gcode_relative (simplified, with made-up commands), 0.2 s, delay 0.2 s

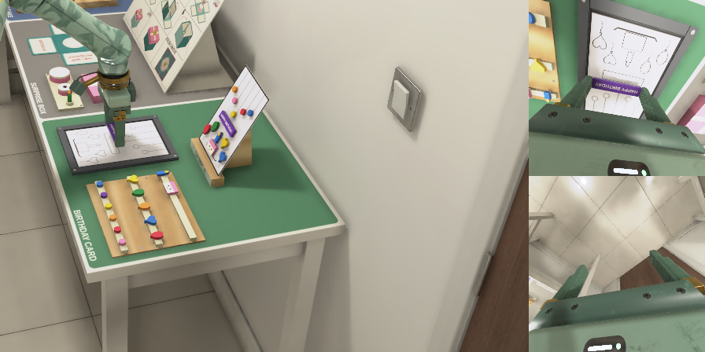R 537 -355 1045, 0 0 -100, 0 100 0, 110. L 235 659 870, 1 -1 -100, -50 87 -1, 83. Base. Camera 675 -858 1941, -5 80 -60, 99 14 10

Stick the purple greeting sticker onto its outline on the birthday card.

T2 G91 G1 X-0.4 Y0.2 Z0.3 A0.0 B0.0 C0.0 S77.1
